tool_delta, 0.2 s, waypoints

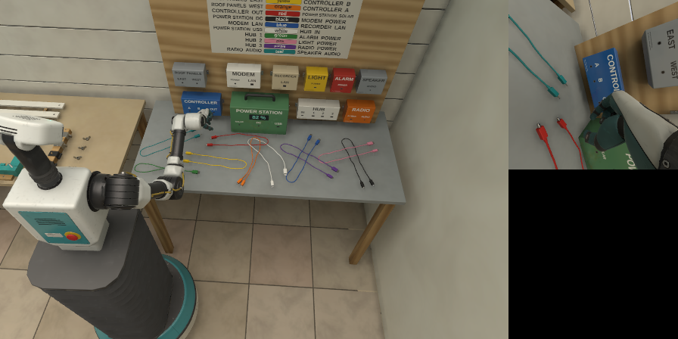R -204 1242 1207, 47 85 24, -38 -6 92, 12, tips 15 28 124, 15 66 126, 6 43 74, -10 40 66, -21 39 60. Base. Camera 2168, 1 80 60, 100 -1 0

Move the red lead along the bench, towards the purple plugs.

R508504531509503509500t500500500i500500500m500500500r500500500l500500500 B500500500
